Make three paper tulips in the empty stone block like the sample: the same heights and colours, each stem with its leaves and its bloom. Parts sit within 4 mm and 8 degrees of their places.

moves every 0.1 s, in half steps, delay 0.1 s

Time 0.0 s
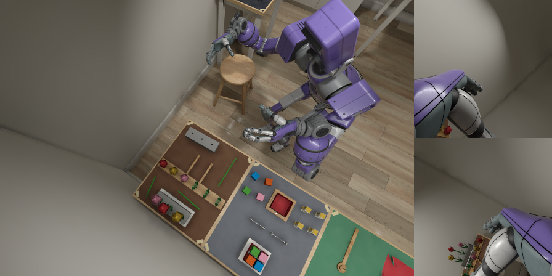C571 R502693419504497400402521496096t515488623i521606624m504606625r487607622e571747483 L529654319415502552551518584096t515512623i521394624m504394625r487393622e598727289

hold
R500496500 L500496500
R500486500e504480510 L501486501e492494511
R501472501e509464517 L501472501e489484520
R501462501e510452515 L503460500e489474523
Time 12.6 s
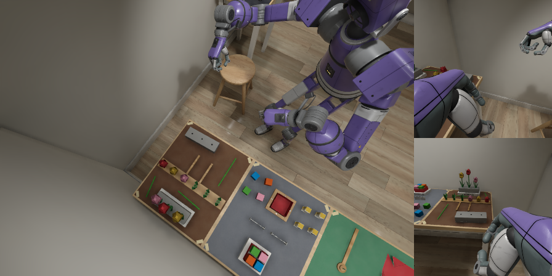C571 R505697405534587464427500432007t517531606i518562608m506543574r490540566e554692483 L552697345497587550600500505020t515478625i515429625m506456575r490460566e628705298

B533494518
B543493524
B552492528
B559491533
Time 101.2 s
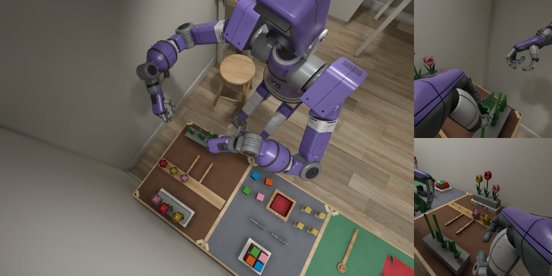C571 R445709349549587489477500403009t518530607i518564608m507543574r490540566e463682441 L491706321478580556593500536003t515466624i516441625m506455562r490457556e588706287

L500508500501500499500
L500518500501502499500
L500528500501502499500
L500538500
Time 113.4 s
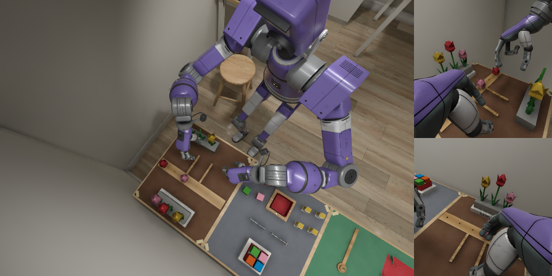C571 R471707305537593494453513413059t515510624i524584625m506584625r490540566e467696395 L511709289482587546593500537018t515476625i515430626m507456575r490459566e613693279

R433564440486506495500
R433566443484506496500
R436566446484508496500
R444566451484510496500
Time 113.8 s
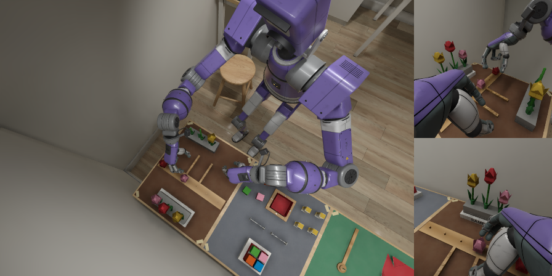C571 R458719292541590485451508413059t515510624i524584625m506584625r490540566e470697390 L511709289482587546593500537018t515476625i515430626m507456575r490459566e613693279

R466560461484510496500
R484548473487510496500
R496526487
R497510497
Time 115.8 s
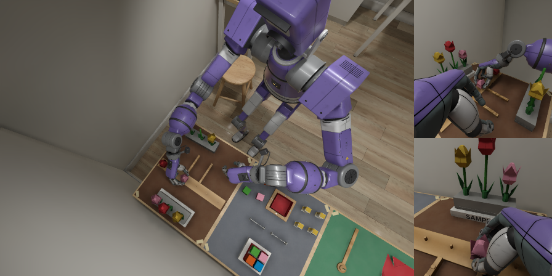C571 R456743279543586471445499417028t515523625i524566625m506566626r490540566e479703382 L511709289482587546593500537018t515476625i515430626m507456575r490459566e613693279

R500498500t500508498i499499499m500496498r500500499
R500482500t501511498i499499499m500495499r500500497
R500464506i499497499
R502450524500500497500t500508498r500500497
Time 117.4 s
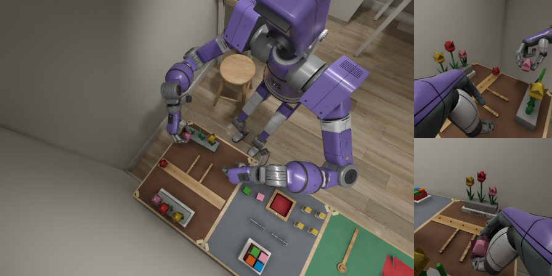C571 R462712326544586475450500413026t515524624i523565625m506565626r490543557e470700426 L511709289482587547593500537018t515476625i515430626m507456575r490459566e613693279

R509516548497502500500
R505520524
hold
hold
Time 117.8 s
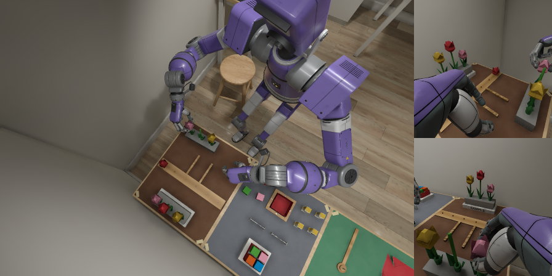C571 R464712337544586473449499414026t515524624i523565625m506565626r490543557e473699438 L511709289482587547593500537018t515476625i515430626m507456575r490459566e613693279

hold
R503508500500498503500
R504518501500494506500
R503526500
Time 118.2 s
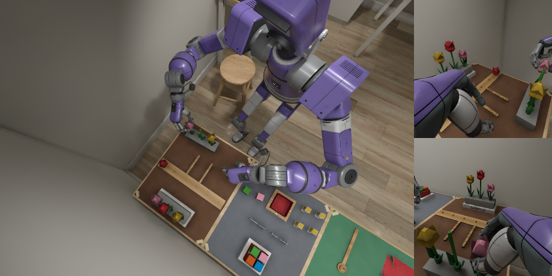C571 R464713337543586474450499413026t515524624i523565625m506565626r490543557e474699438 L511709289482587546593500537018t515476625i515430626m507456575r490459566e613693279

R501532499500498503500t499508499
R500534500
R500532500
R500520500
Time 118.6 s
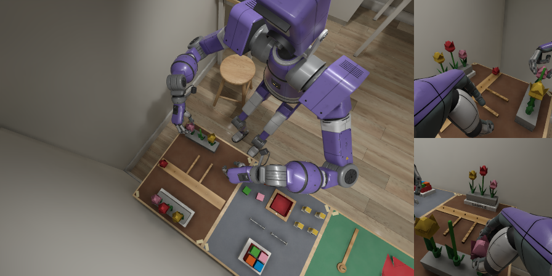C571 R464719337542587475452498412026t515524625i523565625m506565626r490543557e476701439 L511709289482587546593500537018t515476625i515430626m507456575r490459566e613693279

hold
hold
R500500500
Rt500506499i500498500m500496499
R500502500t500502500i500499500m500499500
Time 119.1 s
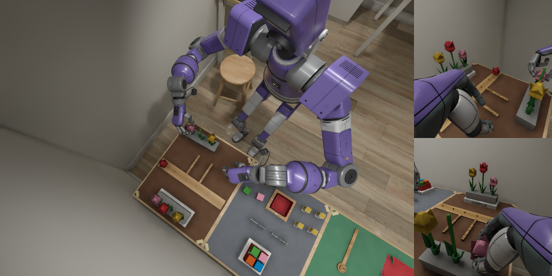C571 R464722337542587475452498412026t514524625i523565625m506565626r490543557e476701439 L511709289482587546593500537018t515476625i515430626m507456575r490459566e613693279

Rt500499500i500501500m500501500
Rt500499500i500501500m500501500
Rt500498500i500502500m500502500
Rt500498500i500503500m500503500
Rt500495500i500506500m500507500r500499501
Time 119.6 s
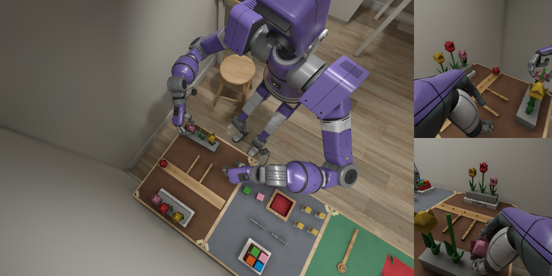C571 R464722337542587475452498412030t514522625i524566625m506567626r490543557e477701439 L511709289482587546593500537018t515476625i515430626m507456575r490459566e613693279

Rt500494499i500509500m500509499r500498505
Rt501496499r500498506
Rr500498506
Rt501500500m500501500r500499504
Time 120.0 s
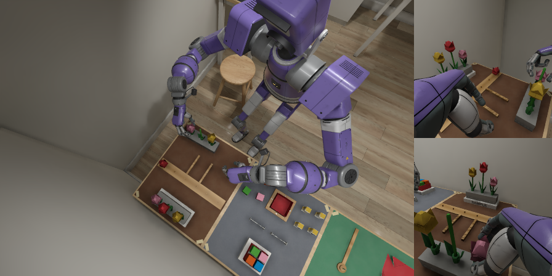C571 R464722337542587475452498412044t514517624i524575626m506576625r490541561e477701439 L511709289482587546593500537018t515476625i515430626m507456575r490459566e613693279

Rt500501500r500500503
hold
R499498501t500499500i500502500m500501500
R489478506t500493500i500507500m500507500
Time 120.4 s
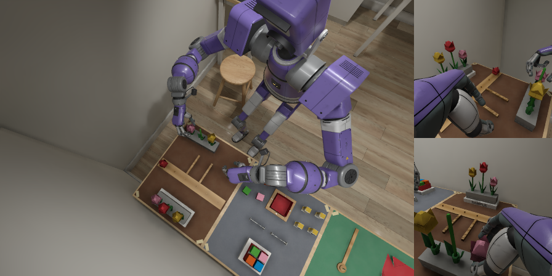C571 R464722337542587475452498412044t515517624i524576625m506577625r490540565e477701439 L511709289482587546593500537018t515476625i515430626m507456575r490459566e613693279

R476454513i500507500
R456446505506494494500
R438458492515488487500
R422478466517488486500
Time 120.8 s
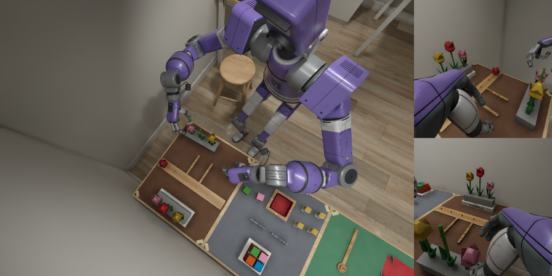C571 R458714338545587478454501411058t515511624i524583626m506584625r490540566e472698439 L511709289482587546593500537018t515476625i515430626m507456575r490459566e613693279

R417504445511492489500
R421524429504496493500
R430534423
R434542419496506501500
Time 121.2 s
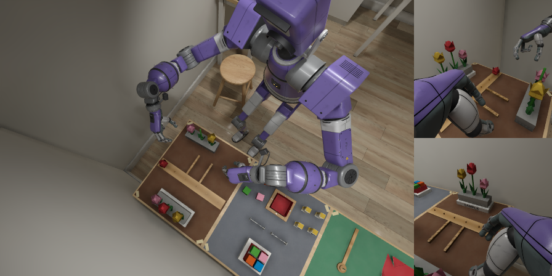C571 R442715327553584487460511409058t515510624i524583625m506584625r490540566e463694419 L511709289482587546593500537018t515476625i515430626m507456575r490459566e613693279

R434546416493510504500
R435548420492514509500
R438546423490516510500
R451550436492518509500
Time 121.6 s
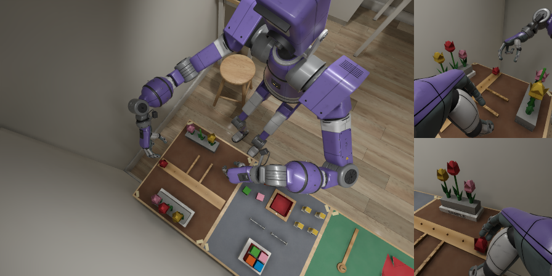C571 R428723310550584480454506411058t515510624i524583625m506584625r490540566e463691399 L511709289482587546593500537018t515476625i515430626m507456575r490459566e613693279

R467550451493518510500
R483536472494514509500
R493516490
hold
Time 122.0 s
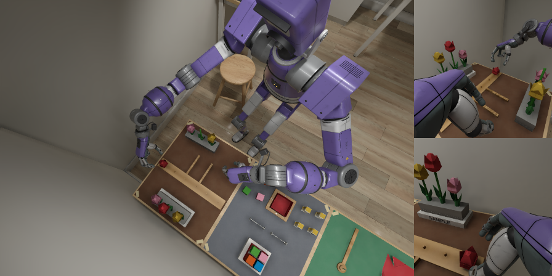C571 R422731301543585472445500416058t515510624i524583625m506584625r490540566e465690389 L511709289482587546593500537018t515476625i515430626m507456575r490459566e613693279

R500502500
hold
hold
R508518494t500506500i500496500m500495500
R517534488503502500500t500507500i500495500
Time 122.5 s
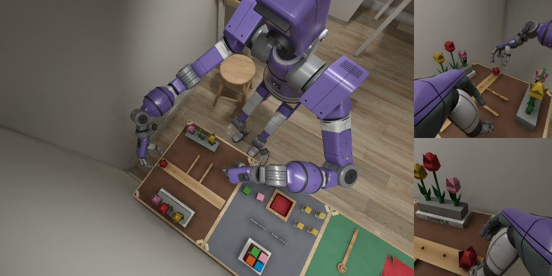C571 R422731301543586471445499416058t515510624i524583625m506584625r490540566e465691389 L511709289482587546593500537018t515476625i515430626m507456575r490459566e613693279

R522544486i500495500m500495500
R520540486500500500500t500504500i500495500m500495500
R520540488t500503500i500495500m500495500
R515530490t500503500i500495500m500495500
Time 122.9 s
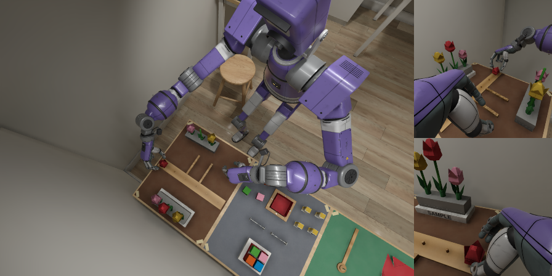C571 R426739299543586472445500417046t515517624i524578626m506578625r490540566e468693387 L511709289482587546593500537018t515476625i515430626m507456575r490459566e613693279

R508518494t500503500i500495500m500495500
Rt500504500i500494500m500495500
Ri500495500m500495500
Rt500504500i500494500m500495500
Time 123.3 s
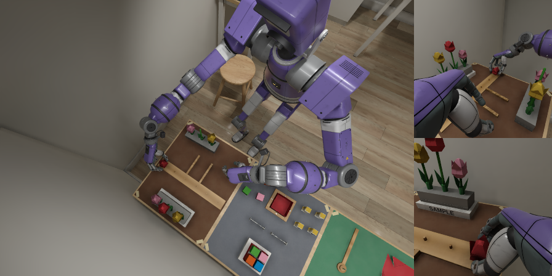C571 R428743297543586472445500417036t515520624i524571626m506571625r490540566e469695386 L511709289482587546593500537018t515476625i515430626m507456575r490459566e613693279

Rt500504500i500494500m500495500
Rt500504500i500494500m500495500
Rt499500500i500499500m500499500
Rt500505499i500498499m500498499
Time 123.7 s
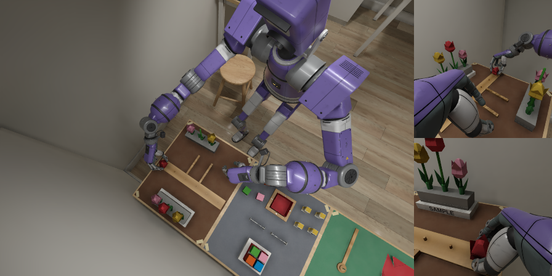C571 R428743297543586472445500417028t515523625i524565626m506566626r490540566e469695386 L511709289482587546593500537018t515476625i515430626m507456575r490459566e613693279

R500496500t501508498i499497498m500497498r500500497
R500482500i499497499
R504464501t501508499i499496499m500496499r500500497
R517448508503502500500r500500497
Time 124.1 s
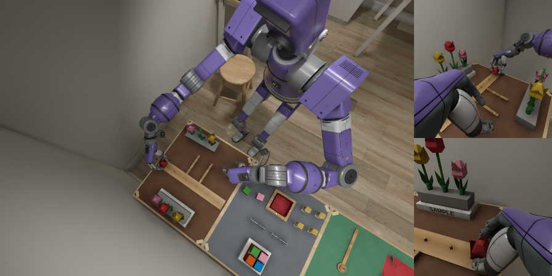C571 R428742297543586472445500417027t515524624i524565625m506566625r490541563e469695387 L511709289482587546593500537018t515476625i515430626m507456575r490459566e613693279

R533440518504502501500
R548432528504500501500r500500497
R560430533
R566432536503498500500e492506560
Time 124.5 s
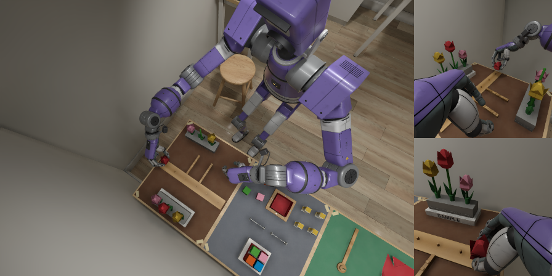C571 R434730301542587473444501417026t515524625i523565625m506566625r490541560e468697396 L511709289482587547593500537018t515476625i515430626m507456575r490459566e613693279

R568432539r500501498
R567432540
R566434542500496497500
R567432543
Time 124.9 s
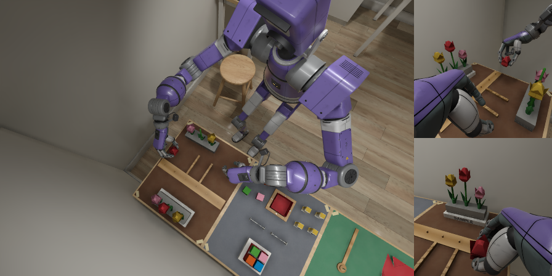C571 R448716309541588474444502417026t515524625i523565625m506566625r490541558e467698407 L511709289482587547593500537018t515476625i515430626m507456575r490459566e613693279

R567434546499496499500
R567438546499496499500
R567440549499494499500
R567446551497494497500
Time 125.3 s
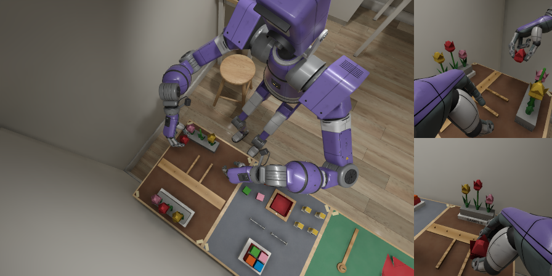C571 R462703318542587474446501416026t515524625i523565625m506566625r490542558e466697416 L511709289482587547593500537018t515476625i515430626m507456575r490459566e613693279

R566460553
R551492542497496497500
R533516526497496497500
R516520513
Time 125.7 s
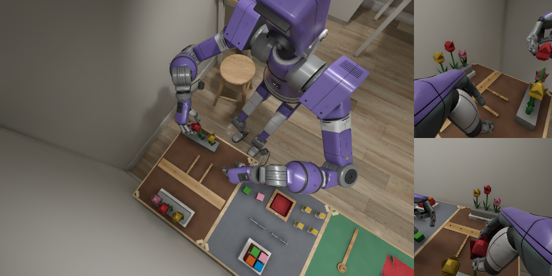C571 R475695328543586474448500415026t515524625i523565625m506566625r490542557e466696424 L511709289482587547593500537018t515476625i515430626m507456575r490459566e613693279

hold
hold
hold
R501506499501496499500
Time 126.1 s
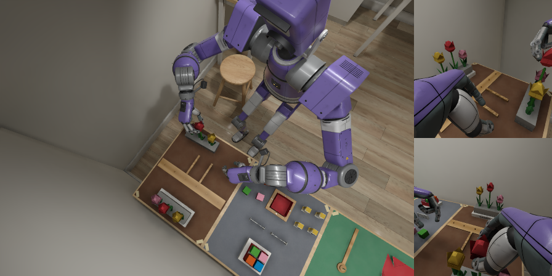C571 R477698330544586474449500414026t515524625i523565625m506566625r490542557e468698427 L511709289482587546593500537018t515476625i515430626m507456575r490459566e613693279

R503514497503494497500
R503518497
R500518500500498500500
R500522500
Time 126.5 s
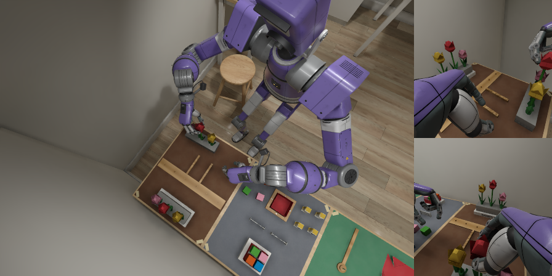C571 R477700329546586476451502413026t515524625i523565625m506566625r490542557e468698426 L511709289482587546593500537018t515476625i515430626m507456575r490459566e613693279

R499528501
R500528500t500508498r500501500
R500526500
R500514500
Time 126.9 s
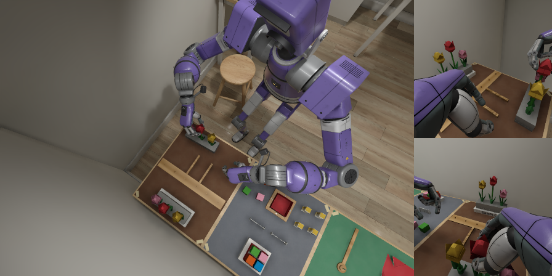C571 R477706329545586476451501413026t515524624i523565625m506566625r490542557e470700429 L511709289482587546593500537018t515476625i515430626m507456575r490459566e613693279

R500506500
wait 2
R500502500t500504500i500498500m500498500
Rt500500501i500499500m500499500
Rt500499500i500501500m500501500
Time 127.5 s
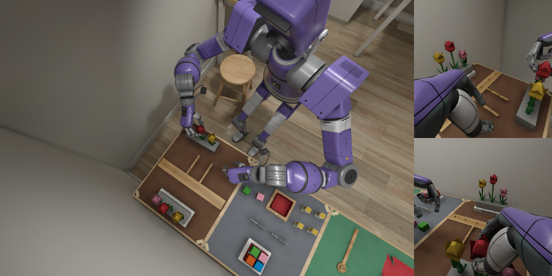C571 R477707329546586476451501413027t515524624i523565625m506566626r490542557e471701429 L511709289482587546593500537018t515476625i515430626m507456575r490459566e613693279

Rt500499500i500502500m500502500
Rt500498499i500503500m500503500
Rt500497500i500503500m500503500
Rt500494500i500509500m500509500r500499503
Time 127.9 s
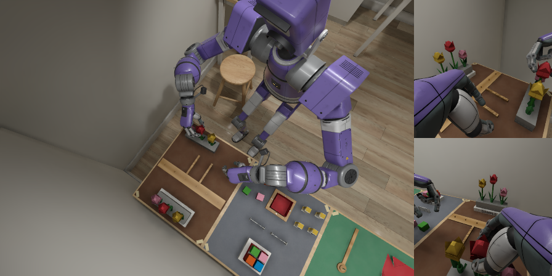C571 R477707329546586476451501413031t515522625i524567626m506568626r490542557e471701429 L511709289482587546593500537018t515476625i515430626m507456575r490459566e613693279

Rt500496500r500499505
Rt500498500r500499505
Rr500499505
Rt500501500m500499499r500499504
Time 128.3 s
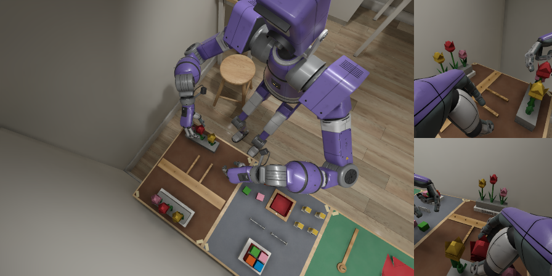C571 R477707329546586476451501413044t515517625i524575626m506576626r490541562e471701429 L511709289482587546593500537018t515476625i515430626m507456575r490459566e613693279

R490482504t500495500i500506500m500505499
R478458512t500490500i500511500m500510500
R458448523496496504500t500487500i500513500m500513500
R442456536489490511500t500491500i500508500
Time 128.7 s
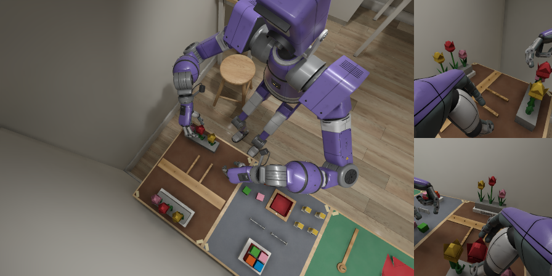C571 R475703330545586476451501413053t515513625i524581626m506581625r490540566e470699429 L511709289482587546593500537018t515476625i515430626m507456575r490459566e613693279

R426474548489486514500m500504500
R414490553493484510500
R407498555499482504500
R406498556503482500500
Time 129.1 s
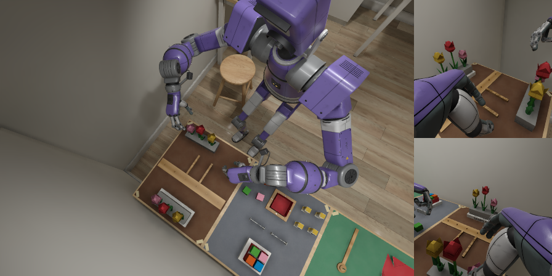C571 R461697339541588474460492409070t515504625i524589626m507589625r490540566e468692438 L511709289482587546593500537018t515476625i515430626m507456575r490459566e613693279

R407498555504484499500
R410500555506486497500
R412500556508488497500
R412500556508490497500
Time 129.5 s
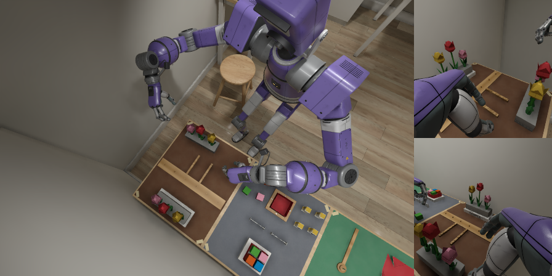C571 R442697351545588481470494405070t515504625i524589626m507589626r490540566e464686439 L511709289482587546593500537018t515476625i515430626m507456575r490459566e613693279

R423500551507492496500
R436496543506494497500
R459496527
hold
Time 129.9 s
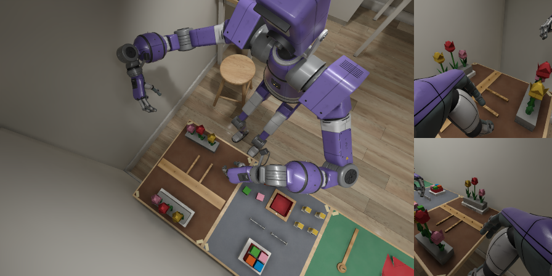C571 R425696362548587488476499403070t515504625i524589626m507589626r490540566e460681435 L511709289482587546593500537018t515476625i515430626m507456575r490459566e613693279

hold
R501500499500500500500
R500500500
hold
